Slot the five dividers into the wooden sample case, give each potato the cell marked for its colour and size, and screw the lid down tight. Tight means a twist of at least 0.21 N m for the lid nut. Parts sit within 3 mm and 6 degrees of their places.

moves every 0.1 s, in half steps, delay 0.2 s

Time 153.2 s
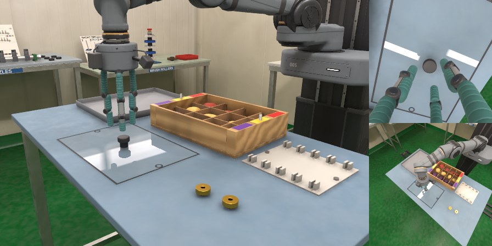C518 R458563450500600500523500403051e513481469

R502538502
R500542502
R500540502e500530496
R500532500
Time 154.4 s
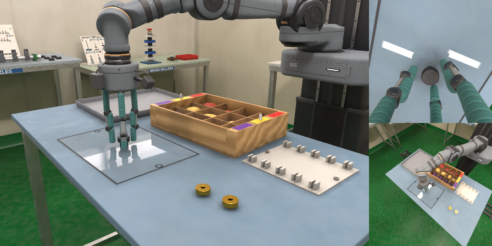C518 R458575450500600500524500403046e513489468

R500500500500500500466
hold
hold
hold
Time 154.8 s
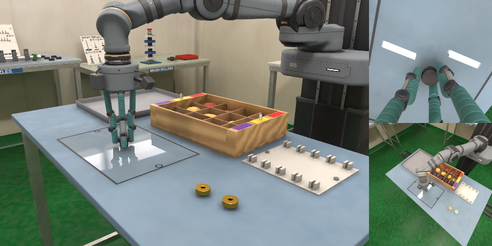C518 R458575450500600500524500403032e513489468

hold
hold
R502474502
R506444503
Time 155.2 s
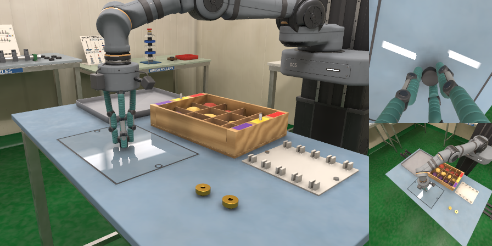C518 R458575450500600500524500403030e513489468

R515414508
R529402515
R546404525500500500500
R561416533
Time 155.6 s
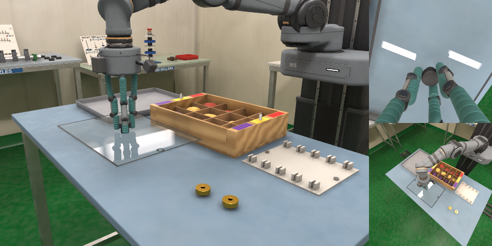C518 R460563452500600499524499403030e515481469

R576434540
R588450544502498498500
R593464548
R595476551e583446517
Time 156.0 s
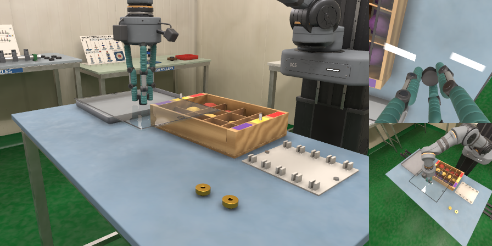C518 R474547458499600499524499403030e529461471

R597488551502498496500
R597496551
R597502551
R597510551
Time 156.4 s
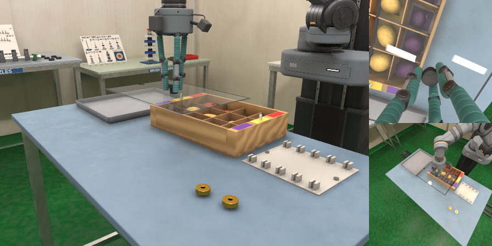C518 R494543469499600499526499403030e547448475

R593516548502498498500
R586520546
R565522533
R542520523500500496500
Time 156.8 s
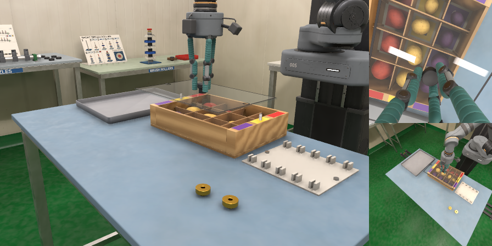C518 R514546479498600499527500404030e563440479

R519512510
R506504505
hold
hold
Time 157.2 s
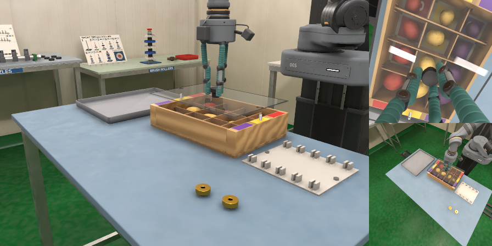C518 R522549483500600499527499404030e568438481

R504506498
R504514498500498500500
R504520500
R502522500
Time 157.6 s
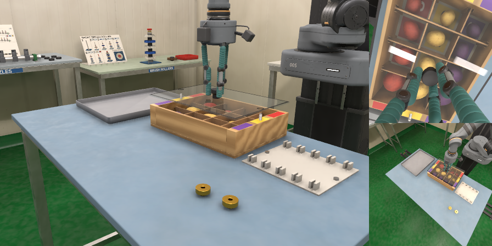C518 R522551483500600499527499404030e568439481

R500524500
R500524500500500500515
R502514500500500500514
hold
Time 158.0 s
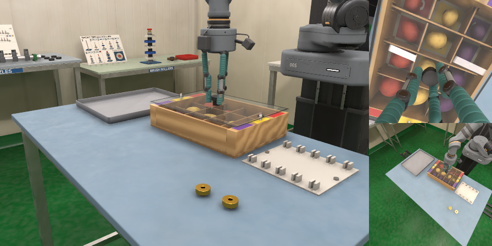C518 R523556483500600499528499404030e566441481

hold
R500502500
hold
hold
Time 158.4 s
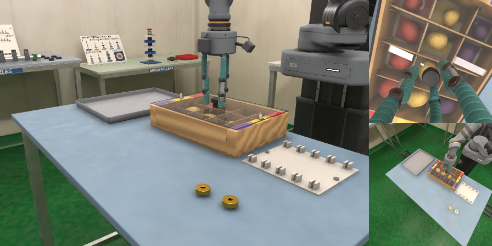C518 R523557483500600499528499404044e565441481

hold
R500474500
R500452496
R500452482500494500500
R500466464500486500504
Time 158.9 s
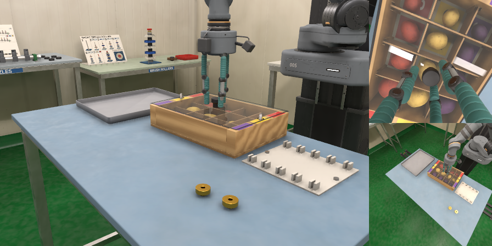C518 R523555483500600499528499404044e566441481

R499482437500476500500
R497494415500468500500
R498502403500462500500e501520454
R499508401500462500500e501520454
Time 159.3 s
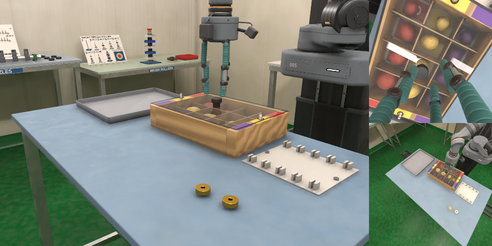C518 R522547475500600499537500407048e570438478

R501512401500462500500
R497514401498462500500
R495514399498462500500
R499516401498462502500
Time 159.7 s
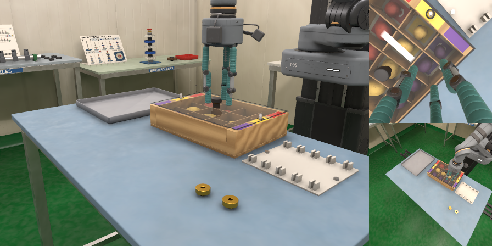C518 R522549454500600501562500421048e569442467

R499518401498462502500
R497520401498462502500
R497520401498462500500
R497520399496462500500
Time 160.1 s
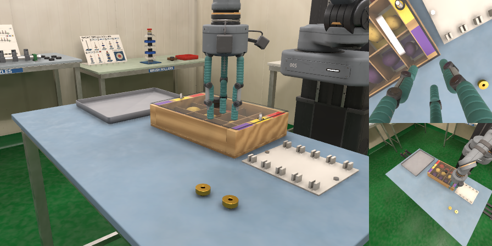C518 R521552432500600501582500442048e566447456

R497522401496462502500
R497524401498462502500
R497526401498462502500
R495526401496462500500
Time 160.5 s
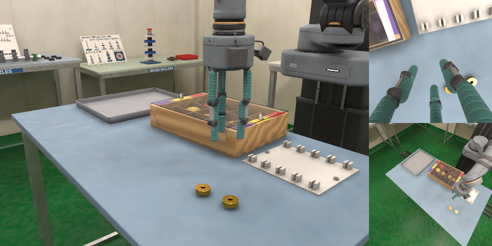C518 R521557411500600501595500467048e562456443

R496528407496464500500
R495528415498468502500
R497524435498476502500
R497520457496484500500
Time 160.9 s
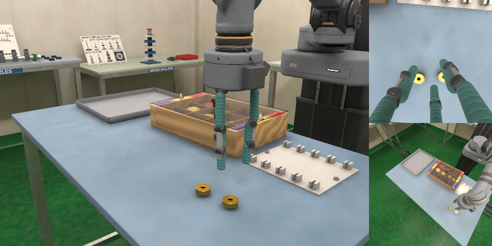C518 R520562390501600501600499495048e557469431

R494512479496492500500
hold
hold
hold
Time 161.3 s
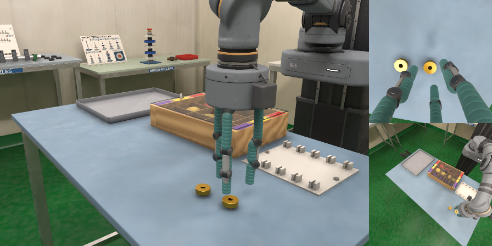C518 R520566380500600501600500508048e554479426

hold
hold
R498500500
hold
hold
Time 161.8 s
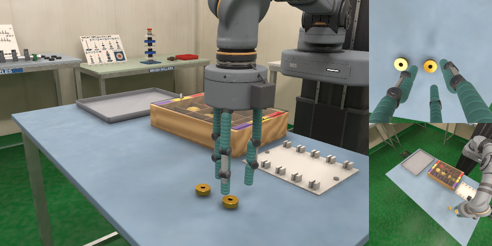C518 R519566380500600500600500508048e554479426

hold
R500524500
R500548502
R500554500
R500542500
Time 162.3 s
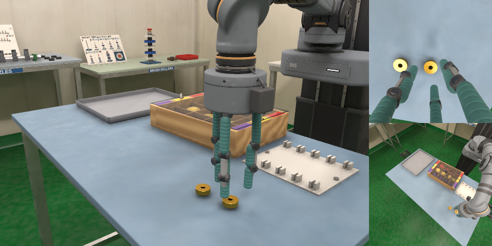C518 R519570380500600500600500508048e554480426

R500522500
hold
hold
R500500500500500500460
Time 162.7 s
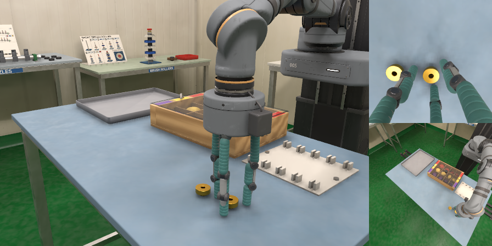C518 R519577380500600500600500508048e553485425

R500502500500500500460
R500502500500500500460
R500500500500500500460
R500500500500500500462
hold
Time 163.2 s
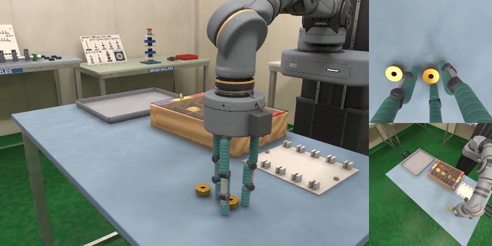C518 R519578380500600500600500508038e553485425

hold
hold
hold
hold
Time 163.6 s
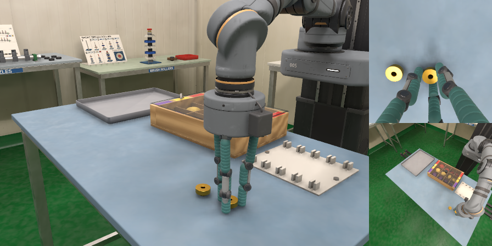C518 R519578380500600500600500508028e553485425

hold
hold
R503482506500494500500e510484503
R506462519500488500500
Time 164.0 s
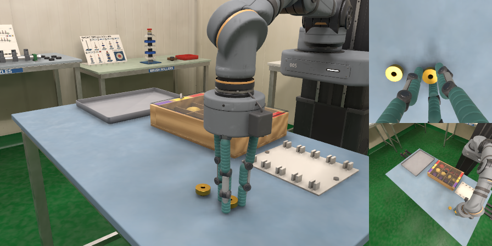C518 R519578380500600500600500508028e553485425

R516452540500476502500
R524454561502462500500
R530458576502452500500
R533462582502446500500
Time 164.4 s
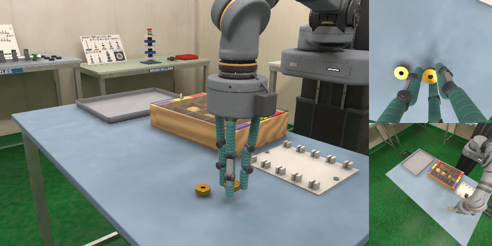C518 R522570386500600499598501522028e556476428

R535466586504444500500
R533468586504444498500
R533472584504444498500
R533474586504444498500
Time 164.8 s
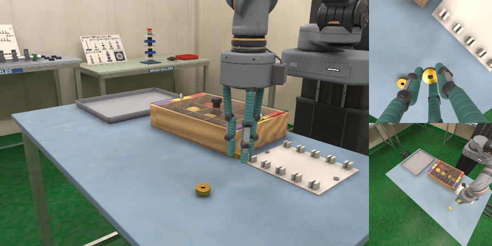C518 R529562403499600498581502558028e564457438

R533474586502444500500
R533476586502444500500e533456552
R533478586504444498500e533462550
R533480584504444498500
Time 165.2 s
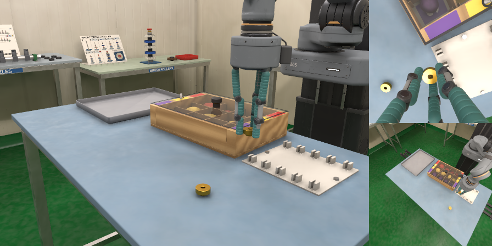C518 R536556422499600498551502586028e570444449

R533482584502444498500
R531484584502444500500
R530486580502448500500
R527492569504454498500
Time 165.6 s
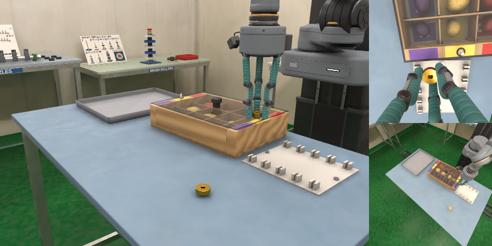C518 R543552440500600498512502599028e577436460

R519498550504466498500e503484526
R510504533502478498500e486486521
R502504518500488498500e484492514
Re491498507
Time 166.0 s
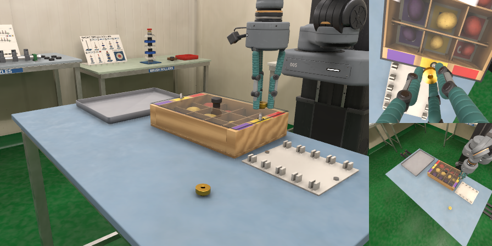C518 R549551452499600500482500598028e582430469

R502500500
hold
hold
hold
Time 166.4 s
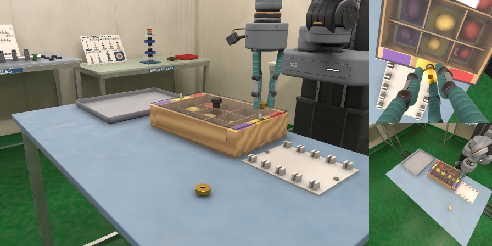C518 R549551454501600500479501598028e580429471

R500502500500510500500
R500506498500522500500
R500508498500528500500
R498508498500528502500
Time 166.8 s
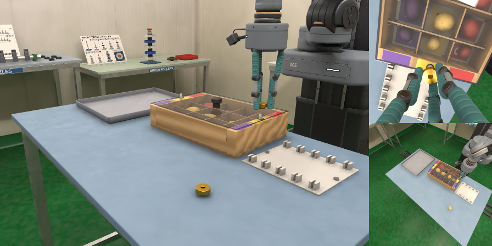C518 R549551454501600499484501599028e580429471

R498506498500524502500
R500506500502518500500
R500508500500510500500
R500514500500504500500
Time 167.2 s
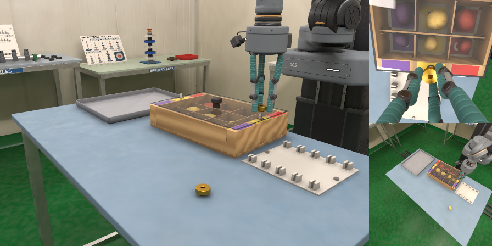C518 R549553453500600500503500600028e579430469

R500516500
R500514500
R500508500
hold
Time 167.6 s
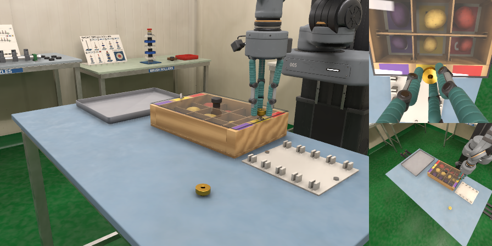C518 R549556453500600500506500600028e577431468

hold
R500498500500516500500
R500498500500536500500
R500498500500562500500e512504497
